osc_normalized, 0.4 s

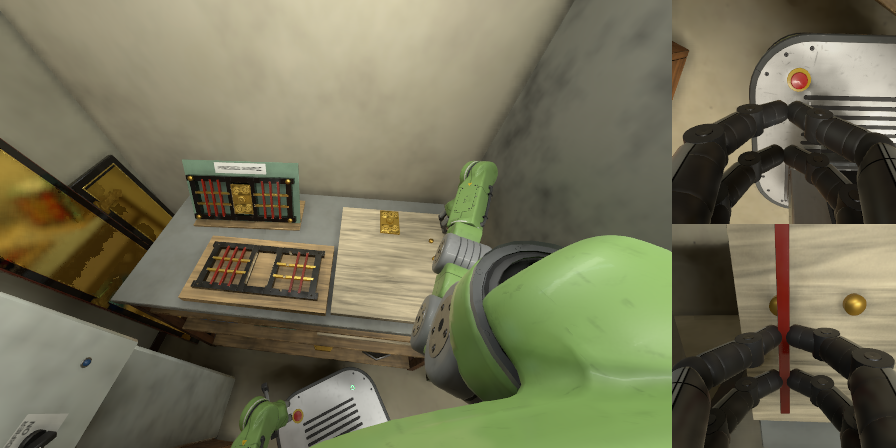R 424 -628 835, -2 -6 -100, 48 88 -7, 1, tips 19 -8 145, 18 9 146, -18 9 146, -18 -9 145. L 159 157 492, 0 0 -100, 0 -100 0, 0, tips 18 9 146, 18 -4 146, -18 -6 146, -18 7 146. Base. Head -22 50. Camera 102 -31 1497, 59 -24 -77, -38 -92 0

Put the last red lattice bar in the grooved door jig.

[0.098, 0.573, 0.015, 0.068, -0.019, -0.002, 1.00, 0.000, 0.000, 0.000, 0.000, 0.000, 0.000, 0.000, 0.000, 0.000, 0.000, 0.000, 0.000, 0.000, 0.000, 0.000, 0.000, 0.000, 0.000, 1.00, 0.000, 0.000, 0.000, 0.000, 0.000, 0.000, 0.000, 0.000, 0.000, 0.000, 0.000, 0.000, 0.000, 0.000, 0.000, 0.000, 0.000]
